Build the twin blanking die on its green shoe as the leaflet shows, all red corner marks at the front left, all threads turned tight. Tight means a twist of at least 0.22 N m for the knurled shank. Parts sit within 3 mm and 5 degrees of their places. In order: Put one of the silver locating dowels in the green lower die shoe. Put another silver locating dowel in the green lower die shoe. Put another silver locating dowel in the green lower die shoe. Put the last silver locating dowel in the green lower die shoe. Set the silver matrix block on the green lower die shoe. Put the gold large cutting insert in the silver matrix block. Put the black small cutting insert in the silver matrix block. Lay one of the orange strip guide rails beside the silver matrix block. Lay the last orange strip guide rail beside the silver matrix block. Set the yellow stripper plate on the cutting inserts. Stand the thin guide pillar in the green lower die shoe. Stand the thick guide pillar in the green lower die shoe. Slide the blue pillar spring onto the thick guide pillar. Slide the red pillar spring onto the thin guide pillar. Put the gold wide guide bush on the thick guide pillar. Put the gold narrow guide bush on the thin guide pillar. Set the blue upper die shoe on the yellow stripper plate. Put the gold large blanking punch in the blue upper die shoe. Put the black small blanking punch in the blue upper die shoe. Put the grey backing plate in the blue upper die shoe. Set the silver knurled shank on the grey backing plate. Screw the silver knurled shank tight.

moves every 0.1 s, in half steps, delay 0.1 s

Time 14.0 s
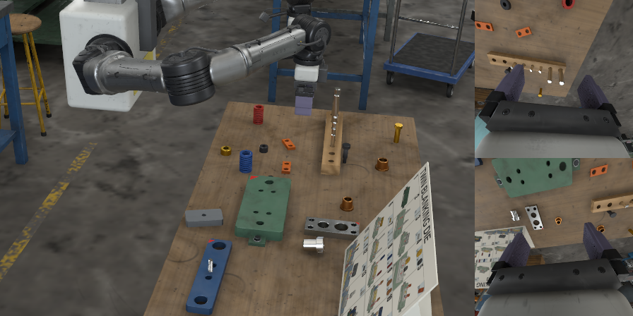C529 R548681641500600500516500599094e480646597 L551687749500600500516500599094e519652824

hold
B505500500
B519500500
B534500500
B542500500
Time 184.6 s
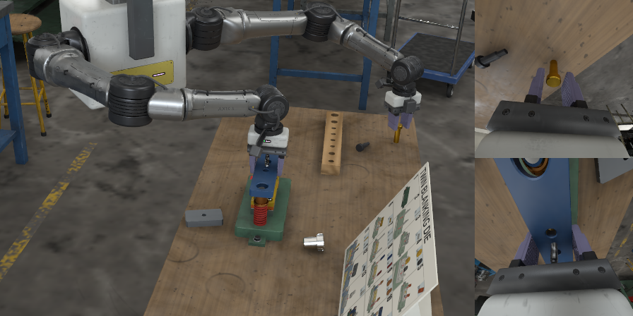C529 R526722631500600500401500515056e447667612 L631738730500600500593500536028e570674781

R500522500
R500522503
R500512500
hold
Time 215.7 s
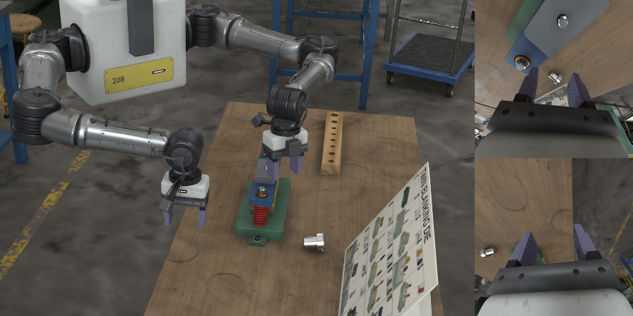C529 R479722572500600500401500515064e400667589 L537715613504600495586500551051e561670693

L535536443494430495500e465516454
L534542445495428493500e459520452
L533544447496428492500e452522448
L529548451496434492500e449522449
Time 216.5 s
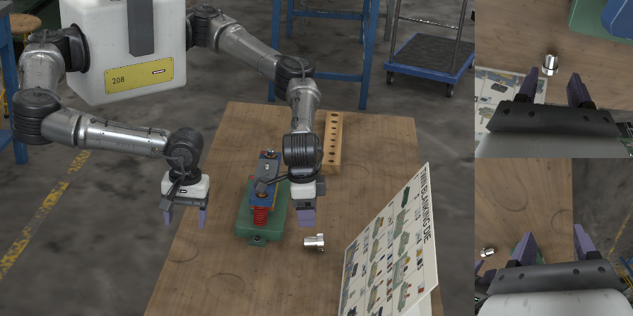C529 R479722572500600500401500515064e400667589 L550732592517599499511499599051e543678674

hold
hold
hold
L504518501500504500500
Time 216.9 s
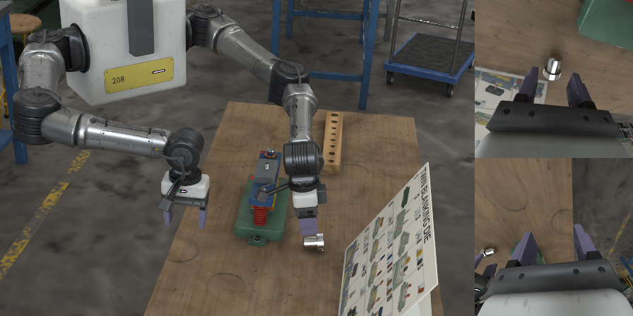C529 R479722572500600500401500515064e400667589 L550735591518598499508500600051e541680673

L506540502502506501500
L504556501502506501500
L502556501
L500544500
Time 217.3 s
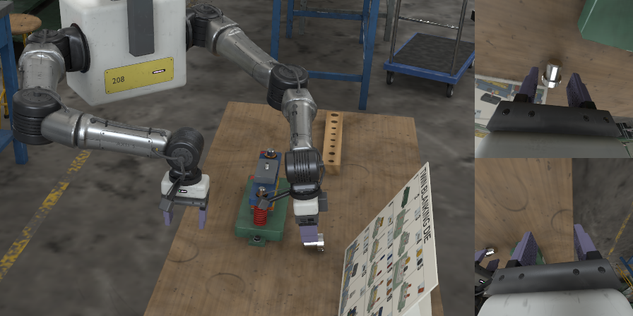C529 R480722572500600500401500515064e400667589 L551742591517599499511499599051e539684672

L500530500500500500460
L500514500498500499460
L500504500500500500460
hold
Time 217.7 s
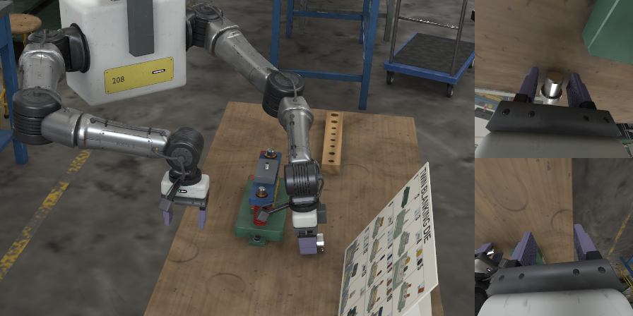C529 R479722572500600500401500515064e400667589 L551749591517599498512500599051e537688672

L500498500500500500460
L500500500498500499460
hold
hold
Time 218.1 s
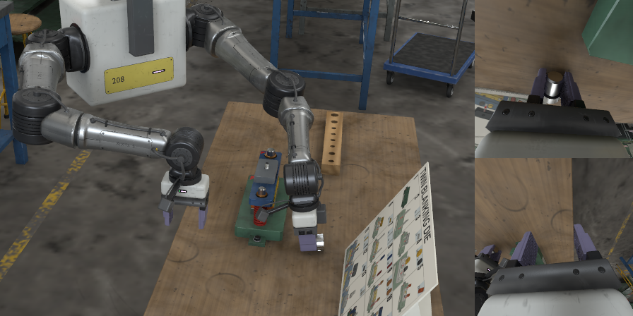C529 R479722572500600500401500515064e400667589 L551749591517598498512500599027e538688672

L500498500
L500490500
L500474500500500503500
L495446503502500517500
L488422511504500534500e527462508
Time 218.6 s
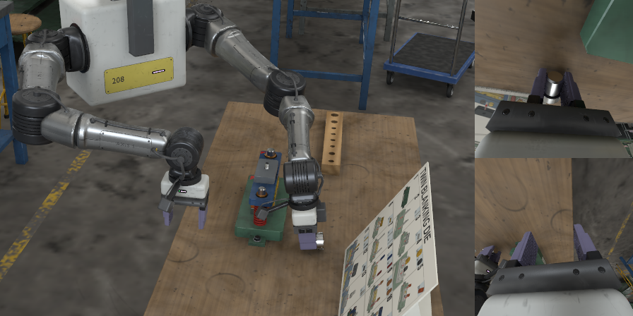C529 R479722572500600500401500515064e400667589 L551747591517599498512500599027e538687672

L480412522507502552500
L472414532510502567500
L465420541510502577500
L462424547511502578500
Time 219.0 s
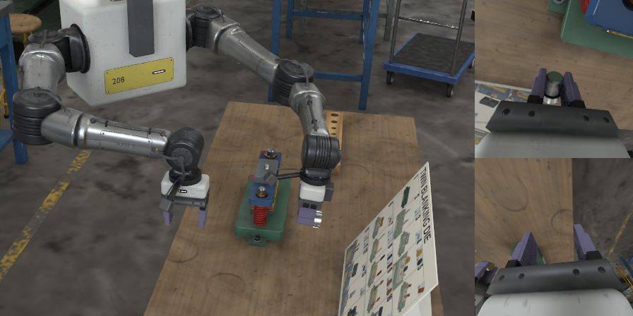C529 R480722572500600500401500515064e400667589 L547731596483598503512499599027e544681675

L462426554511502578500
L459428557511502578500
L457434563511502578500
L457436566511502578500e531552551
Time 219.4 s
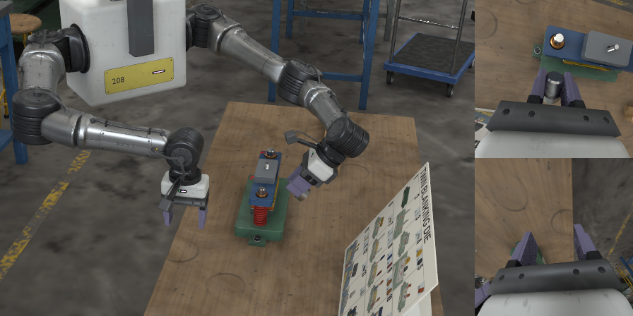C529 R479722572500600500401500515064e400667589 L539716606434574509514500599027e549684681

L459442570511502578500e529562559
L461446571513502577500
L461460574512502568500
L465476569509502556500
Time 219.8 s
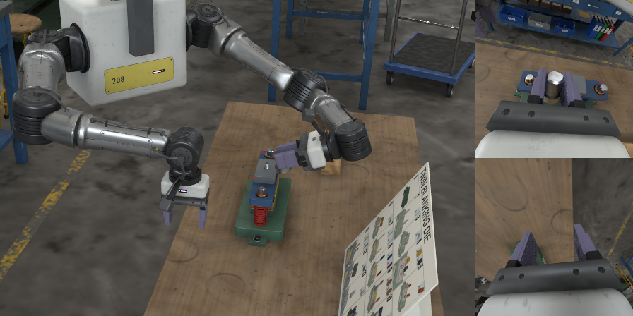C529 R480722572500600500401500515064e400667589 L530704620405528514515500599027e555697693

L476498550505502535500
L487512528503500515500
L495510509
hold
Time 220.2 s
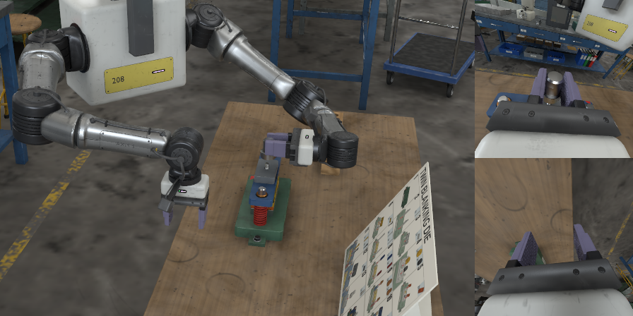C529 R479722572500600500401500515064e400667589 L525703631401502516516500599027e556708704

hold
hold
L500512500500500497500
L499524502498500496500
L499524502498500496500
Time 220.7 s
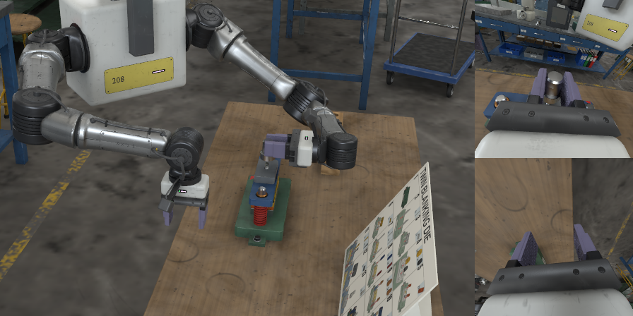C529 R479722572500600500401500515064e400667589 L525704631401502516516500599027e556709704

L498518499
L500514500
L500512500
L500510500
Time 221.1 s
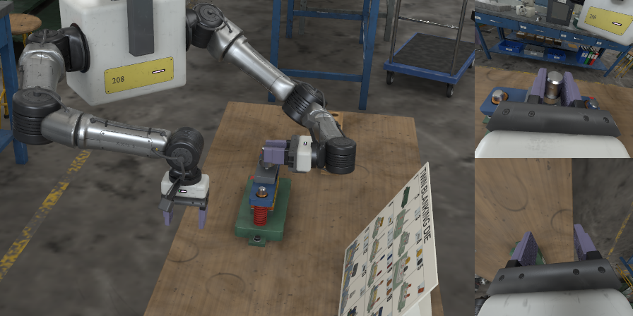C529 R480722572500600500401500515064e400667589 L525708631401504516516500599027e556710704

hold
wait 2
L498502499500500497519
hold
hold
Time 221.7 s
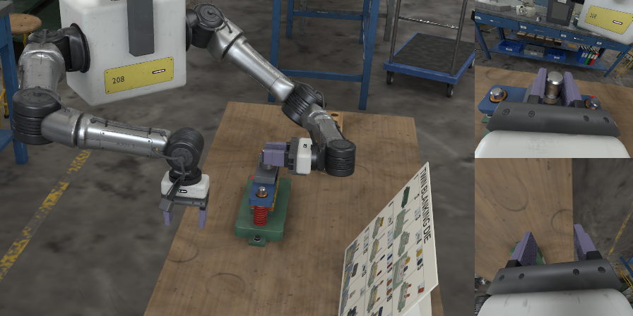C529 R480722572500600500401500515064e400667589 L525709631401504516516500599027e555711704

hold
hold
hold
L502500501500498497500
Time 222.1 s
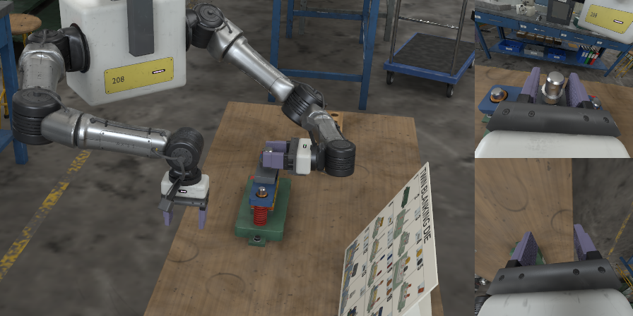C529 R479722572500600500401500515064e400667589 L524709631401504516516500599046e555711704

L500502500499486476500
L498504499496474453500
L500504497497466436500
L500506497501460429500e550444553
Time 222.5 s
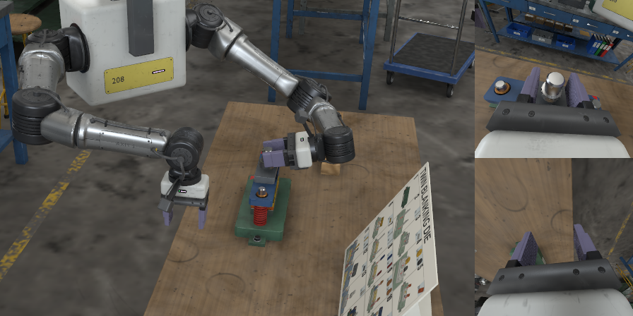C529 R479722572500600500401500515064e400667589 L524710631404526504503499600046e559708709

L501506496506458425500
L504506498513456423500
L504506498520456424500
L506506499525458428500
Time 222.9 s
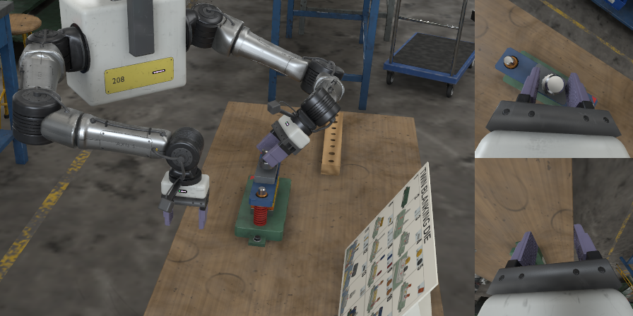C529 R479722572500600500401500515064e400667589 L524711631434573482472499596046e568696718

L506506499529458431500
L506504499533460434500
L507502501535462441500
L506502502533466452500
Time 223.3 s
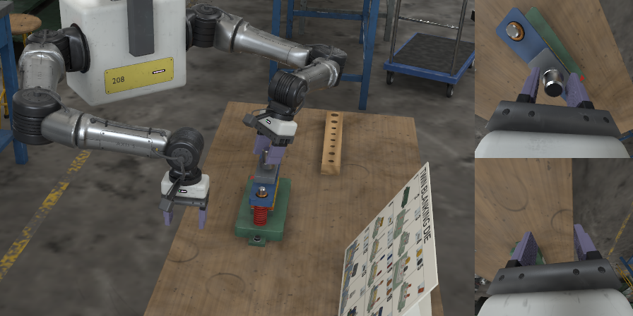C529 R479722572500600500401500515064e400667589 L525713631482598488445500584046e569682711

L503502503521478471500
hold
L502500501
hold
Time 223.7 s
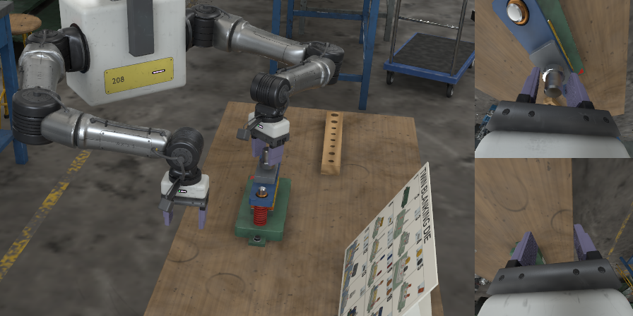C529 R479722572500600500401500515064e400667589 L526713631500600500435500576046e565677702

hold
L502500501
L502500504502500501460
L500500503502500501460
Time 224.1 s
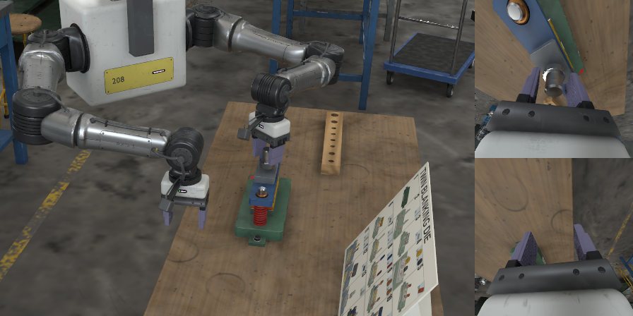C529 R479722572500600500401500515064e400667589 L526713631500600500435500576046e566677702

L500500500500500500460
hold
hold
L500500500500500500463
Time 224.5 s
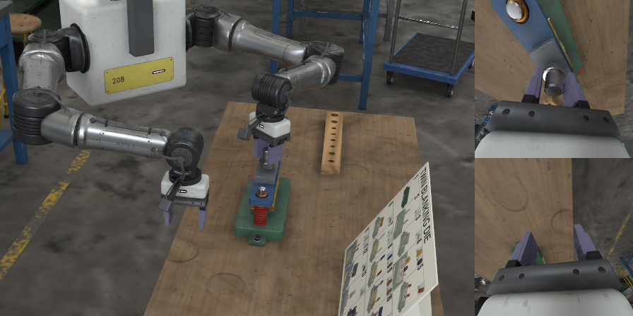C529 R479722572500600500401500515064e400667589 L526713631500600500435500576032e566677702

hold
hold
L500500500500508500500
L500500500500550500500
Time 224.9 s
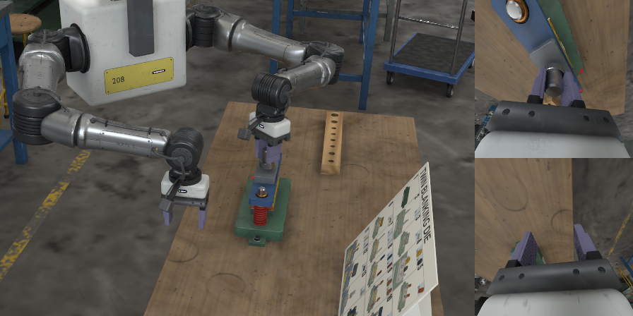C529 R479722572500600500401500515064e400667589 L526713631500600500435500576027e566677702

L500500500500594500500e502492501
L500500500500618500500
L500500500500622500500
L500500500499624502500
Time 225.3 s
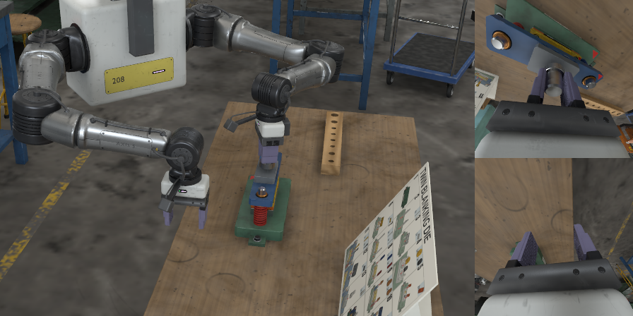C529 R479722572500600500401500515064e400667589 L526713631500600500496500600027e566676702

L500500500499624502500e502492501
L499500502499624502500
L499500502499624502500
L499500502499624502500
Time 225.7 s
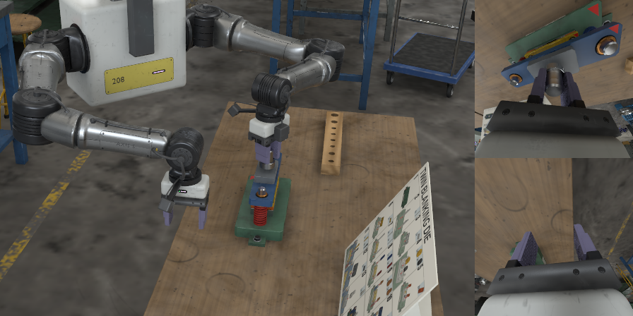C529 R479722572500600500401500515064e400667589 L526713631500600500575500566027e566675702

L500500503500624503500e500496500
L500500503500624503500
L500500503500624503500
L500500503500624503500e502494501
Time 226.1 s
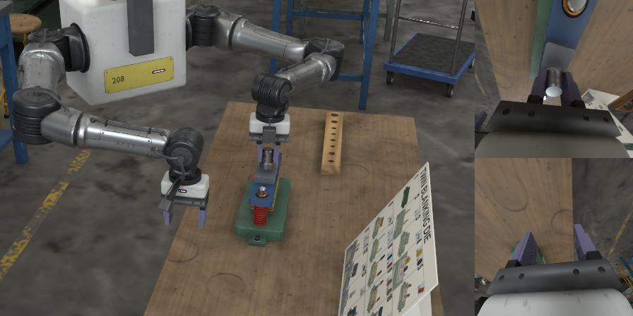C529 R479722572500600500401500515064e400667589 L526713631500600500599500483027e566674702

L500500503502624501500
L500500503502622501500
L500500503502624501500
L500500503502624501500e500496500
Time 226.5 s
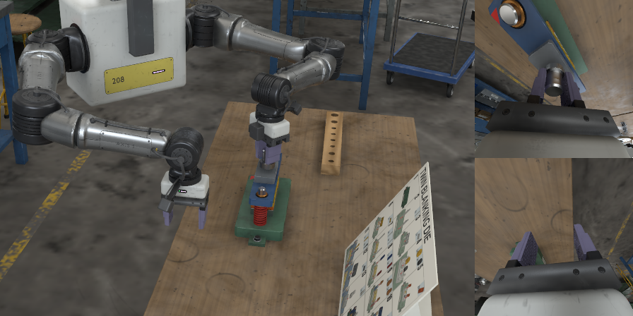C529 R479722572500600500401500515064e400667589 L526713631500600500549500413027e566674702

L502500501502624501500
L502500501502624501500
L502500501502624501500e502492501
L502500501502624501500
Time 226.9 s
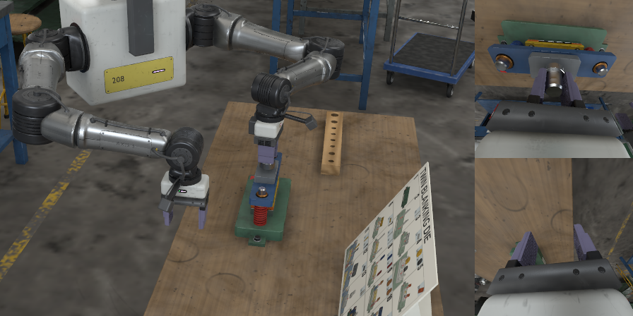C529 R479722572500600500401500515064e400667589 L526713631500600500463500407027e566673702

L502500501503622500500
L500500500501622498500
L500500500500624500500
L502500501502624501500e500496500
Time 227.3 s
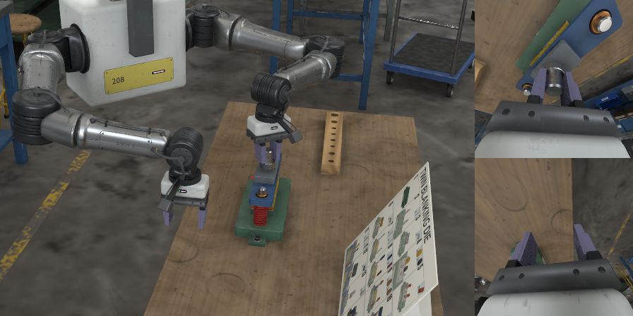C529 R479722572500600500401500515064e400667589 L526713631500600500405500470027e566673702

L500500500500616500500
L500500500500574500500
L500500500500530500500
hold
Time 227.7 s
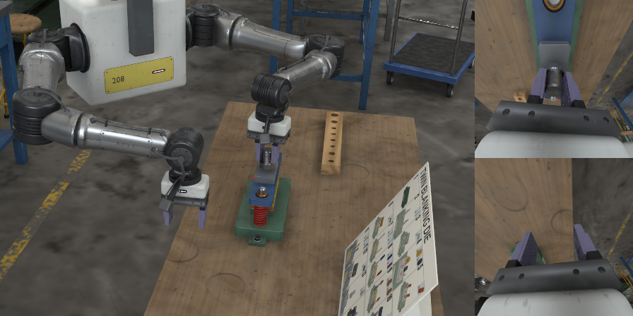C529 R479722572500600500401500515064e400667589 L526713631500600500406500534027e566672703

hold
L500500500500500500510
hold
hold
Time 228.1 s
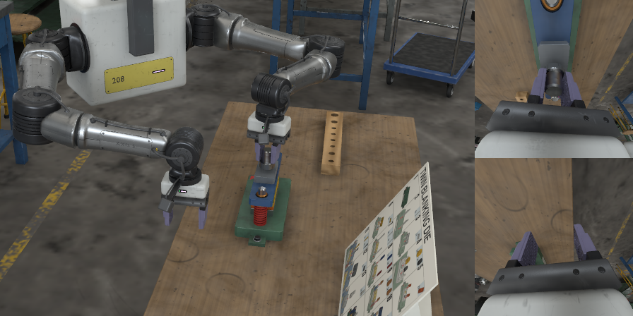C529 R479722572500600500401500515064e400667589 L526713631500600500407500536028e566672703

hold
L500500500500490500500
L500500500500450500500
L500500500500406500500e500498500
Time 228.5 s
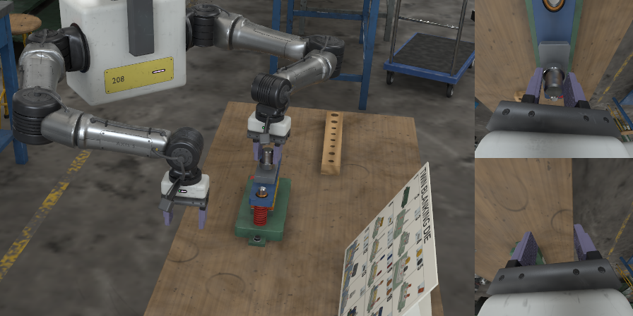C529 R479722572500600500401500515064e400667589 L526713631500600500404500530037e566672703

L500500500501382498500
L500500500501376498500
L500502500500376500500e500502500
L500500500500376500500
